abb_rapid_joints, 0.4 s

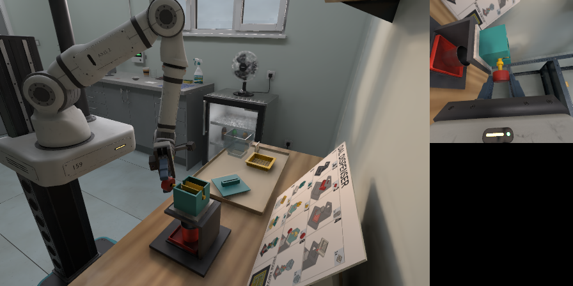R joints -36 54 136 -96 84 107, 462 16 984, 65 -75 -13, 0 -17 99, 34. Torso joints 608. Base. Camera 791 -349 1322, -42 81 -42, 88 47 4
MoveAbsJ [-35.6,53.9,136.4,-96.2,83.6,106.7], vmax, fine, tool0;
g_MoveTo 34.4;
Set_torso [608.1];
Set_base [0.0,0.0,0.0];

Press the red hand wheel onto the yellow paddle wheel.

MoveAbsJ [-34.4,53.9,134.9,-97.3,83.7,105.6], vmax, fine, tool0;
g_MoveTo 0.0;
Set_base [0.1,0.0,0.0];
